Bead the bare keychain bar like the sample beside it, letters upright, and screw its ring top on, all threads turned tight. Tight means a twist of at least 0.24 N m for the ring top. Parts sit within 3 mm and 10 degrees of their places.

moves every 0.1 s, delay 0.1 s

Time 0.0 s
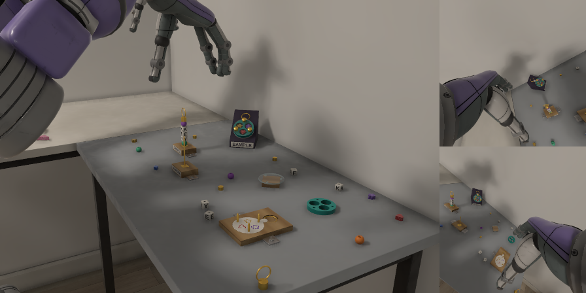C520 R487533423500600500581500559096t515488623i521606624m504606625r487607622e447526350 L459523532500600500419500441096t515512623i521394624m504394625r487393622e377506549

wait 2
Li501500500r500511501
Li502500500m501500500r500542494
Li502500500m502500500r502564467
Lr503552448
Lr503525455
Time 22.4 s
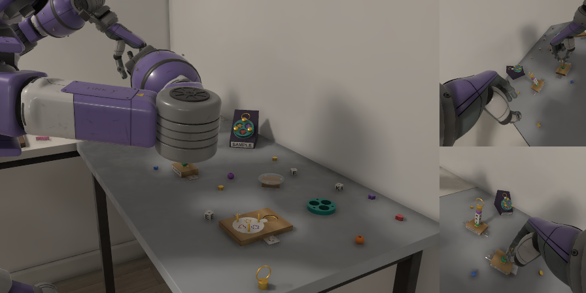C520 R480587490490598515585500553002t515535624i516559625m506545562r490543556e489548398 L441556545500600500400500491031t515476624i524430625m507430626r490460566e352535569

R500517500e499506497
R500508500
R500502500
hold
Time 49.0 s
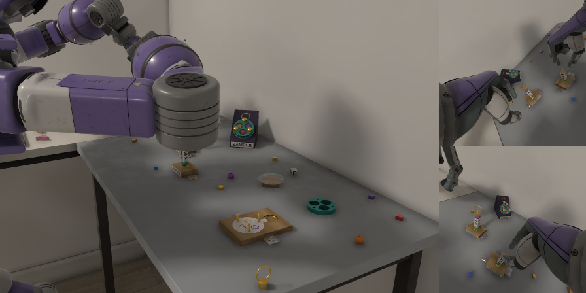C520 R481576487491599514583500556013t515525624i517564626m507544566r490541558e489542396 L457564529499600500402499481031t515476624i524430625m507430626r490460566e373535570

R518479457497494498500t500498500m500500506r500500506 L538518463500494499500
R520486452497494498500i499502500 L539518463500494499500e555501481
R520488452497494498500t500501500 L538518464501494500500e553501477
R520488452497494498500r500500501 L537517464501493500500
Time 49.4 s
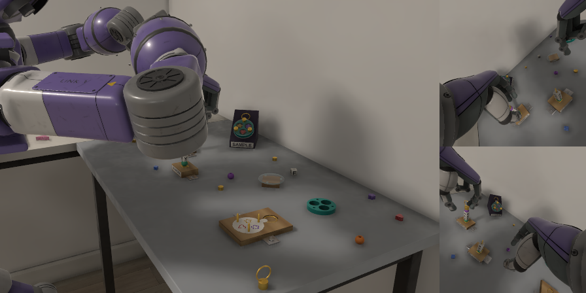C520 R489568469493599510578499563021t515521624i515572626m507543573r490540565e484538378 L473571513499600499404499472031t515476624i524430625m507430626r490460566e397536564

R520488453497494498500 L537518465500493499500
R520488452497494498500 L538518464500494499500
R520489452497493498500 L537518465500494499500e540506465
R519489452497493498500 L536518465500494499500e537505462
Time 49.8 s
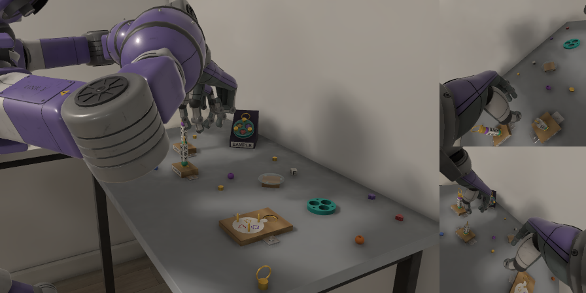C520 R497563449495600505572500570021t515522624i515572625m507543574r490540566e473537359 L489579498499600500407499463031t515476624i524430625m507430626r490460566e418539551

R520488452498494497500 L536520466500494499500e535508458
R520488453498494497500 L533526469500494500500e528512461
R518490456497494498500 L527532474500494500500e522517464
R514492466498496498500 L517530485e512515478
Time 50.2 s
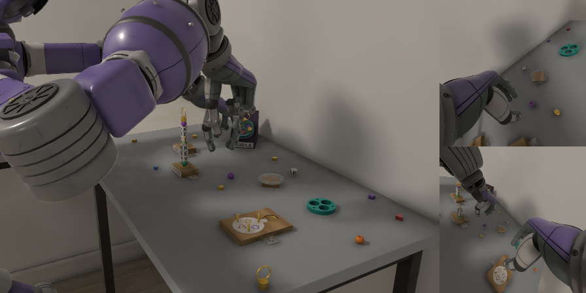C520 R504558431498600502566499575021t515522624i515572625m507543574r490540566e461536347 L502587486499600500410499456031t515476624i524430625m507430626r490460566e432542534

R509494477499497498500 L507523494500499499500
R504497489 L502513500
R501499497 L500505500
hold
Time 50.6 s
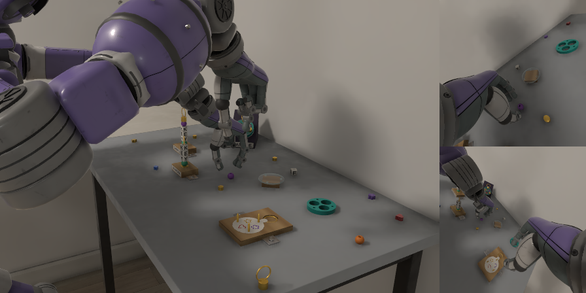C520 R508556420501600501562499578021t515522624i515572625m507543574r490540566e456536343 L506597481500600500412500453031t515476624i524430625m507430626r490460566e436547528

hold
R500500500
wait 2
L502507500t500495500i500504500m500506499
L503514499
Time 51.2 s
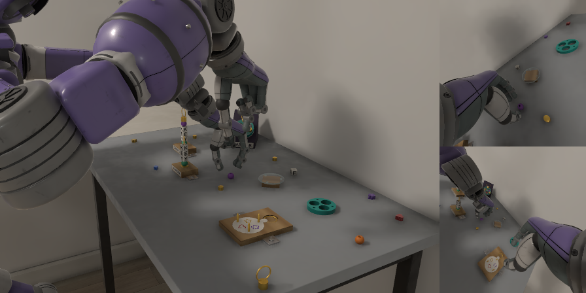C520 R508556420501600500562499578021t515522624i515572625m507543574r490540566e456536343 L506597481500600500412500453031t515476624i524430625m507430626r490460566e436547528

L503516499t500495500i500505500m500506500
L502513499500499499500t500496500i500505500m500505500
L501507500t500496500i500505500m500505500
Lt500496500i500505500m500505500
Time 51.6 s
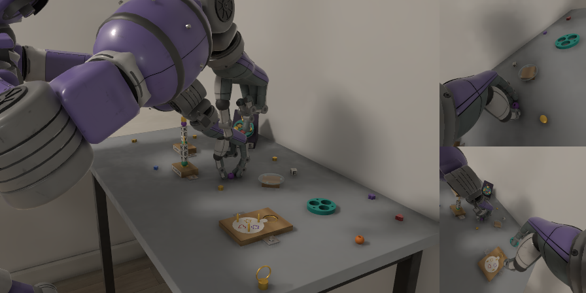C520 R508556420501600500562499578021t515522624i515572625m507543574r490540566e456536343 L508603481500600500412500452018t515470624i524437625m507438625r490460566e436551527

Lt500495500i500505500m500505500
Lt500495500i500505500m500505500
Lt500494500i500505500m500505500
Li500505500m500503500
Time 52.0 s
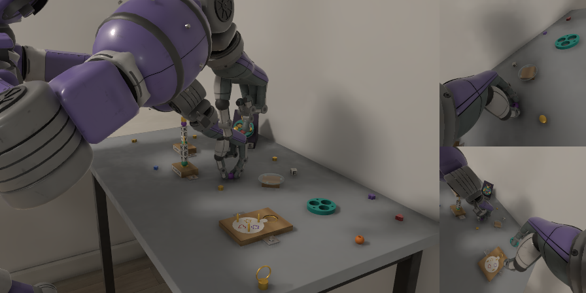C520 R508556420501600500562499578021t515522624i515572625m507543574r490540566e456536343 L507602481500600500412500452010t514468625i524442625m507443626r490460566e436551527

Lt501497499i500502500m500501500
Lt501492498i499502499m499503499
Lt501488496i499504498m499505497r500500497
hold
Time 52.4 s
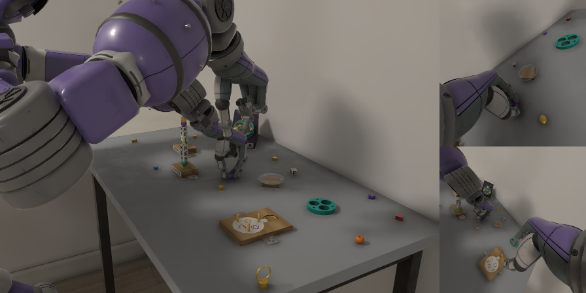C520 R508556420501600500562499578021t515522624i515572625m507543574r490540566e456536343 L508602481501600500412500452008t515467625i524444626m506445626r490460566e436551527

L500501501t501488497i499505498r500500497
L500492500i499506498r500500497
L499480501t501490497
L498465502m500504499r500500497e500478505
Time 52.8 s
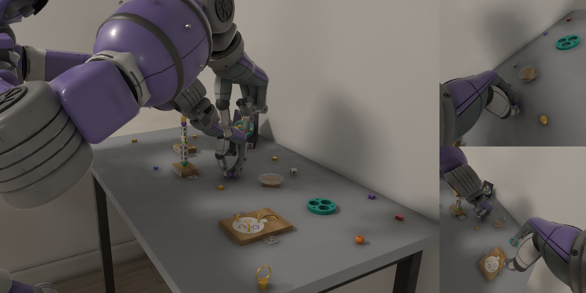C520 R508556420501600500562499578021t515522624i515572625m507543574r490540566e456536343 L508600481500600500412500452005t514465625i524444626m506446625r490460562e436551527

R500500500 L495456505
L487457510r500499497
L477466514
L466476515
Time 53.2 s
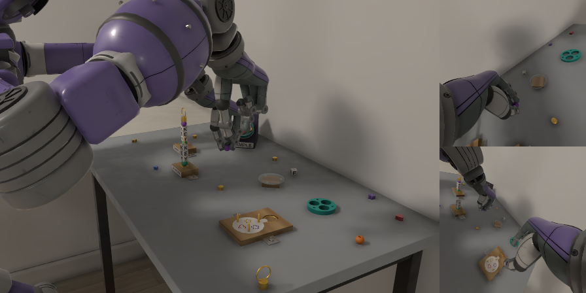C520 R508556420501600500562499578021t515522624i515572625m507543574r490540566e456536343 L504584484501600500412501452005t514465624i524444626m506446625r490459558e435542530

L457482513t502491497i498506498r500499498
L454486511e480492526
L456490510500500501500
L468497507r500498499
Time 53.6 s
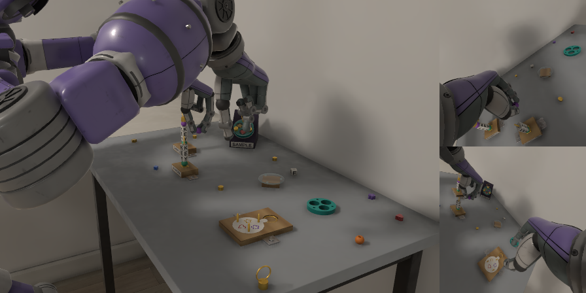C520 R508556420501600501562499578021t515522624i515572625m507543574r490540566e456536343 L486576489501600500412501452005t514465624i524444626m506446625r490458556e427538542

L480503505
L491504502
hold
L499501500
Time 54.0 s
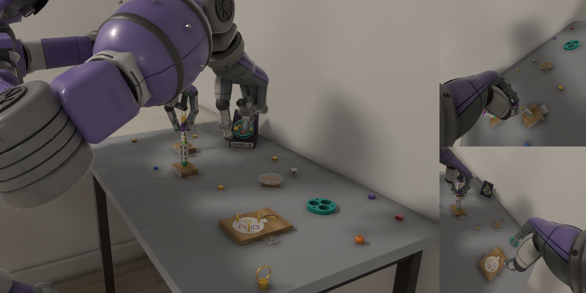C520 R508556420501600500562499578021t515522624i515572625m507543574r490540566e456536343 L479576491501600500412500452005t514465624i524444626m506446625r490456555e423538547

hold
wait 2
L501502499
L503504498
L503505498
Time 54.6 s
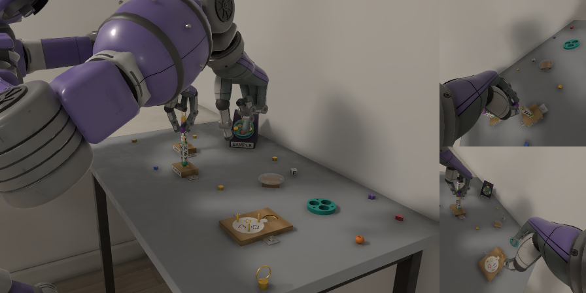C520 R508556420501600500562499578021t515522624i515572625m507543574r490540566e456536343 L479577491500600500412500452005t514465624i524444626m506446625r490456555e423539546

L501505498
L500505499
L500506500
L500508500i498507497
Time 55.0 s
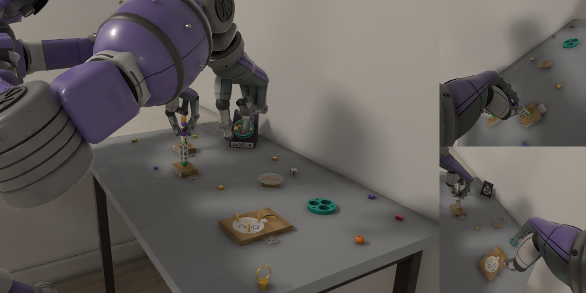C520 R508556420501600500562499578021t515522624i515572625m507543574r490540566e456536343 L479579490500600500412500452005t514465624i524444626m506446625r490456555e423540546

L500510500
L500509500
L500507500
L500504500t502493499i499505499m500502499r500501501
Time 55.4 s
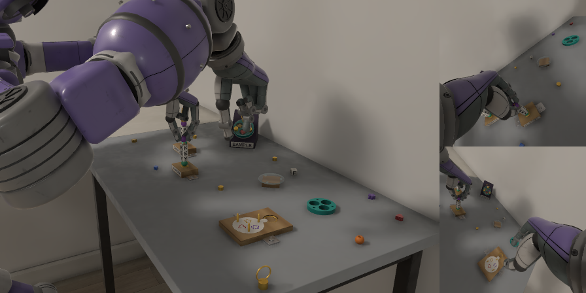C520 R508556420501600500562499578021t515522624i515572625m507543574r490540566e456536343 L479583490500600500412500452005t514465624i523444625m506446625r490456555e423542546

L500502500r500501502
hold
Lt502492498r500501502
hold
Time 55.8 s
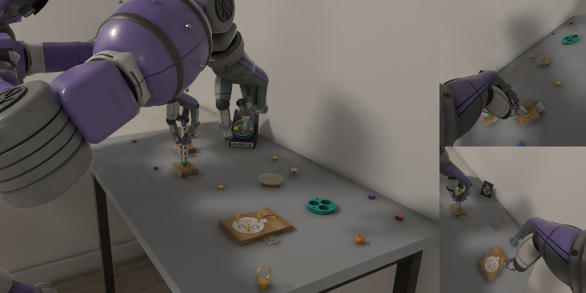C520 R508556420501600500562499578021t515522624i515572625m507543574r490540566e456536343 L479584490500600500412500452006t514466625i523444626m506446625r490458557e423543546

Rt500496501i500505501m499500505
Rt500486502i502516502m499502521
Rt500475500i506526500m498522542
Rt500473498i507526498m499555545
Rt500479497i506516498m500554530
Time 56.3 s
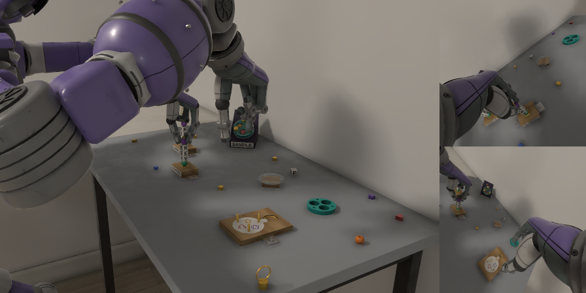C520 R508556420501600500562499578042t515509626i517587627m505546596r490540566e456536343 L479584490500600500412500452006t515465625i524444626m506446625r490458558e423543546

Ri503509498m502537511
Rm502519500
Rm501509499
hold
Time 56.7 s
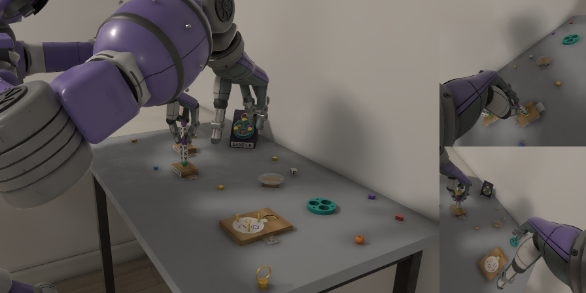C520 R508556420501600500562499578096t515488623i523605624m506601627r490540566e456536343 L479584490500600500412500452006t515465625i524444626m506446625r490458558e423543546

R500501499499501500500t500502501i500497501m500498500 Lt501494498i499504498m500501499
R502505493500507500500t500507501i500492501m500492500 Lt500498500i500501500m500501500
R503509487500514500500t500511501i500489501m500489500 L500501500t500501500i500499500m500499500
R503511482500518500500t500513501i501488500m500489500 L500500500t500501500i500499500m500499500
